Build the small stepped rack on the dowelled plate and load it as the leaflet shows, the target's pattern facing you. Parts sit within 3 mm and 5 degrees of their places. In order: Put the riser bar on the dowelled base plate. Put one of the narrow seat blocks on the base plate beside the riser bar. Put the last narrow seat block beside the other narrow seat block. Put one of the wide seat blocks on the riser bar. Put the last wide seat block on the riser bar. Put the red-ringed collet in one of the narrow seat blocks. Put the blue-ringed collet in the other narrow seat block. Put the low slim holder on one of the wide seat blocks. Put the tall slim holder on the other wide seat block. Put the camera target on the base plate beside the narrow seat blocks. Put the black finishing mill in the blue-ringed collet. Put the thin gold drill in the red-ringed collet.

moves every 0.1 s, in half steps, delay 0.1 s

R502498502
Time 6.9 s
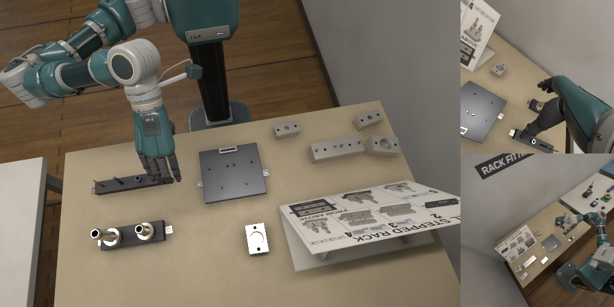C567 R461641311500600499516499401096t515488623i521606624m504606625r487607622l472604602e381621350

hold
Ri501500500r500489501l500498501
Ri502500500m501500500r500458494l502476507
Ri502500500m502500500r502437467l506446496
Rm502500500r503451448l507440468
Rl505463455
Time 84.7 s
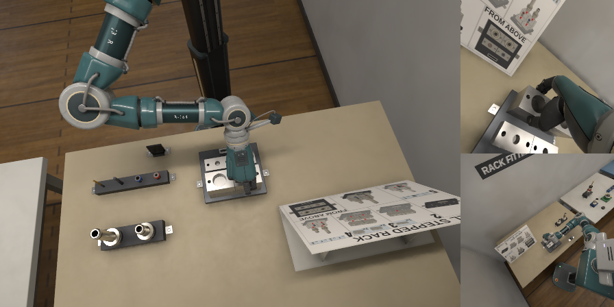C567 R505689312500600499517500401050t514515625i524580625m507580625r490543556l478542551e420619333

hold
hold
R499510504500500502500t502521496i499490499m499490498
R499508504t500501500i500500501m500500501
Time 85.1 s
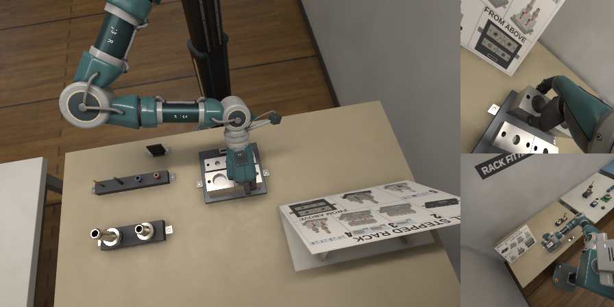C567 R505689312500600499517499401050t514515624i524579625m507579625r490543556l478542551e420619333

R499506504t500499500i500501500m500501500
Rt500499500i500501500m500501500
Rt500499500i500502500m500501500
Rt500498500i500503500m500502500
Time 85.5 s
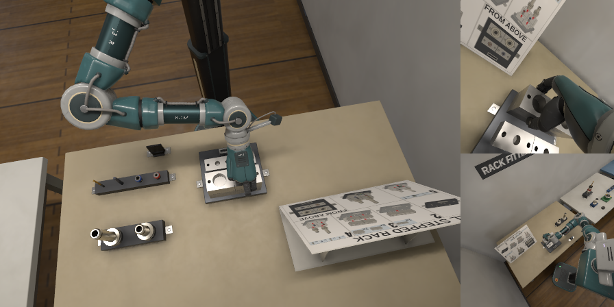C567 R505690312499600499517500401054t514512624i524581626m507581625r490543556l478542551e420620333

Rt501491500i500508500m500509500r500498504l500499503
R499498504t501491500i500509500m500511500r500499503
R499488504t501494500i500505500m500507500r500498507l501498506
R500474502t500499500i500500499m499500500r500500504l500499504
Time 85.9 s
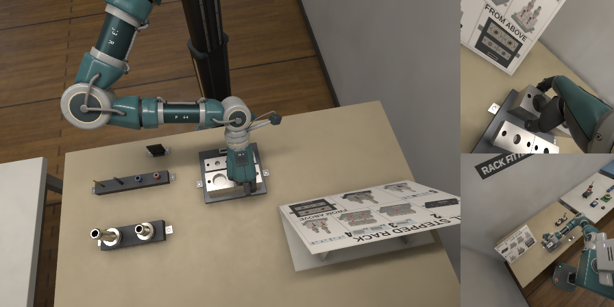C567 R504690312499600499517500401072t515504625i524590626m507591626r490542559l478541553e420620333

R500456502i500499500r500500504l500500503
R500446502r500500502l500500502
R502450502r500500502
R502462502
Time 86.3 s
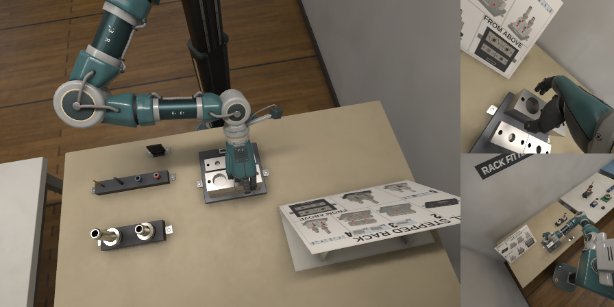C567 R504681312499600499517499401071t515504625i524590626m506590626r490541564l478540558e419617332

R502478502r500499501l501500501
Rr500499501
hold
Rl500499501
Rr500500501
Rm500499499
Rt500497500i498504500m500490498
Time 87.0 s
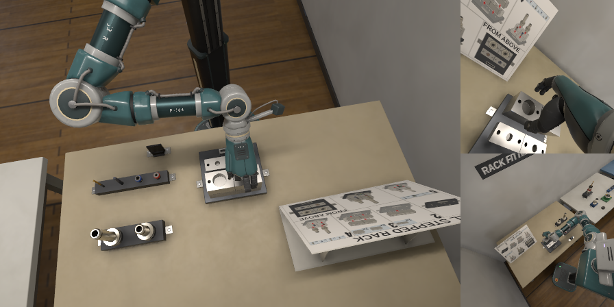C567 R504678312499600499517499401071t515504625i524590626m506590626r490540566l479539560e419615331

Rt500491500i495510500m499469484
Rt500487499i494513499m499460465
Rt500488499i494511498m501469455
Rm501486468
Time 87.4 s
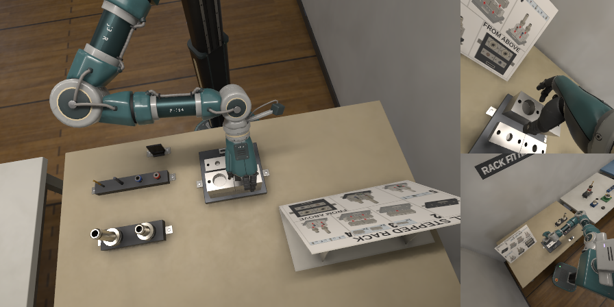C567 R504678312499600499517499401069t515495624i519600626m505557607r490540566l479539560e419615331

hold
Rm500499495
Rm500500498
R502496500500504500500t500508501i499495501
